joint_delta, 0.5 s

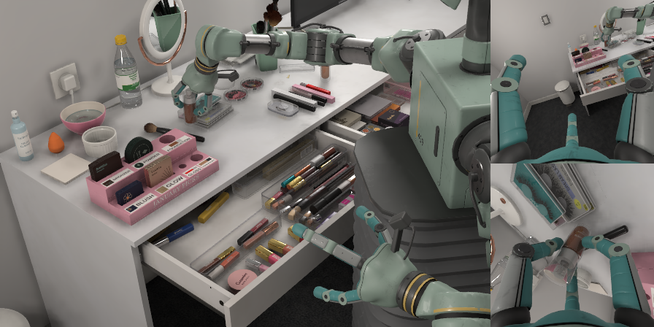R joints 59 60 -46 86 82 -110 -24, 578 -562 84, 34 -36 -87, 33 91 -25, 34, tips 0 -24 146, 23 12 146, -22 12 146. L joints 0 33 50 140 -97 94 -125, 344 266 259, 61 -79 -7, -76 -61 22, 142, tips 0 82 147, 71 -41 147, -71 -41 147. Torso joints 256. Base. Camera 482 1070 953, -2 -83 -55, -100 7 -6

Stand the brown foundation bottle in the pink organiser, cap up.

R666387435497657260702485t500513494i480490490m521488490 B500500500
